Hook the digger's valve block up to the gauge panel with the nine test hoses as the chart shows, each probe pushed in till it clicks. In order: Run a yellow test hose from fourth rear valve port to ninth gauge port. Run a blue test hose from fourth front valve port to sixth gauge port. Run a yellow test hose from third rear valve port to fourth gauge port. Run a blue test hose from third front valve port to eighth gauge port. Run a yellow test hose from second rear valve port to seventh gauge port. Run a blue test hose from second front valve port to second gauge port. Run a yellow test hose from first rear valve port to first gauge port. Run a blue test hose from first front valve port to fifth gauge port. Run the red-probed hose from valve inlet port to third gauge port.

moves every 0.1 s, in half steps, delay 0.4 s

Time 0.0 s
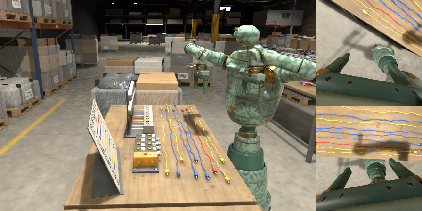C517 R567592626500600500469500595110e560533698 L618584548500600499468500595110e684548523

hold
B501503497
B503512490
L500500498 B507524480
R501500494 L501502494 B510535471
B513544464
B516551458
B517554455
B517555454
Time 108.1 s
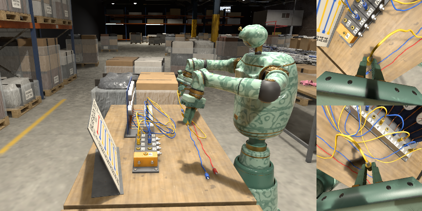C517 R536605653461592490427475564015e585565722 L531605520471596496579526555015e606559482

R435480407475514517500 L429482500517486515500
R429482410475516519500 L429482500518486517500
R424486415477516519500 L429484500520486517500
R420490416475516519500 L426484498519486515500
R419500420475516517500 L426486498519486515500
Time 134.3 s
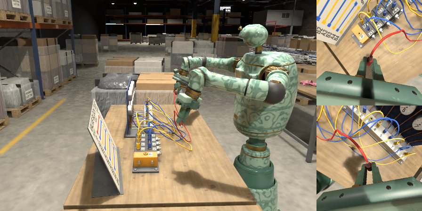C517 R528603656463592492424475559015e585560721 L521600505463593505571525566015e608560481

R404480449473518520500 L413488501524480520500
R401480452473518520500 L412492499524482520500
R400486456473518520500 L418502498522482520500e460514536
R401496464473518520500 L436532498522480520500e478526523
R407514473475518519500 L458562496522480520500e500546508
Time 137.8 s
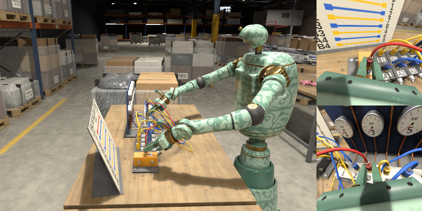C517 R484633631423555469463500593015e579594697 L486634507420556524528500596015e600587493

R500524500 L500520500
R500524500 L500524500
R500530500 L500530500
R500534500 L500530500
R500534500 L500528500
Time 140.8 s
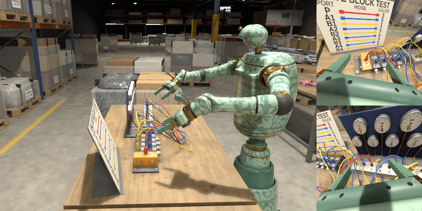C517 R502602638423555469462500593110e584582716 L505603501420556523528500596110e620569476

hold
hold
hold
hold
hold
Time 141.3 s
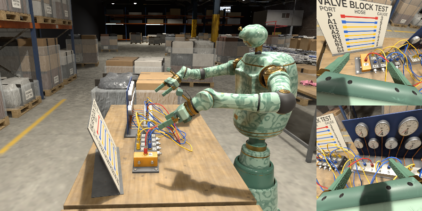C517 R503599638423555469462500593110e584581716 L506600501421556523528500596110e621568476

hold
hold
hold
hold
hold
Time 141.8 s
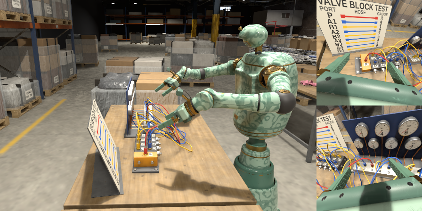C517 R503599638423555469462500593110e584581716 L506600501421556523528500596110e621568476

done
